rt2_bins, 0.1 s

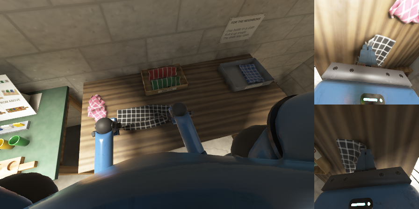R 377 -168 77, 19 0 -98, -98 -4 -19, 4. L 377 183 92, 27 0 -96, 96 4 27, 3. Base. Camera 94 -13 836, 47 -9 -88, -19 -98 0

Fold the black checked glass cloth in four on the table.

0 131 127 137 128 117 128 244 130 128 135 127 122 128 245 128 128 128
